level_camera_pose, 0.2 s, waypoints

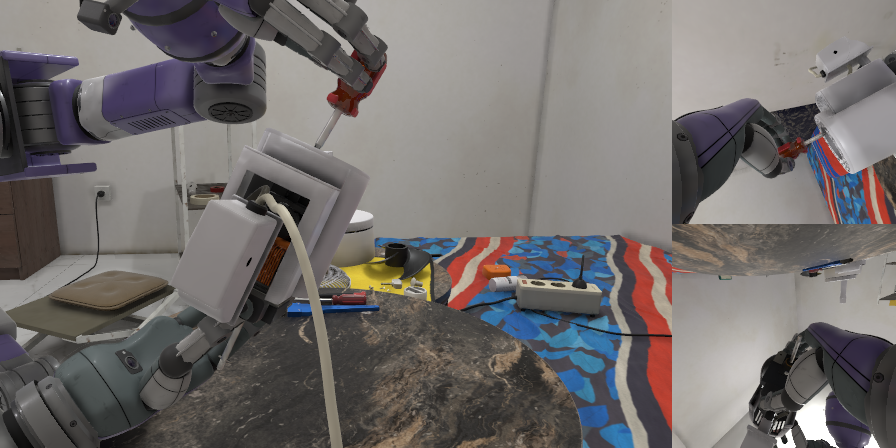R -61 137 342, 72 -69 2, 22 26 94, 75, tips 24 4 124, 21 95 126, 4 94 125, -13 93 121. L 10 -31 364, 78 55 32, -35 -4 93, 20, tips 14 -30 124, 24 -64 125, 7 -65 125, -10 -42 56. Camera 375, 0 23 97, 100 -2 0
R485534336572431502522526594075t500500500i500500500m500500500r500500500 L503492341578555532465496593020t500500500i500500500m500500500r500500500

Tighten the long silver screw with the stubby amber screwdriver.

R485533336572430502522525594061t498560481i499462497m500481497r500490500 L502493342584554507486507599005t504485496i499508497m500507497
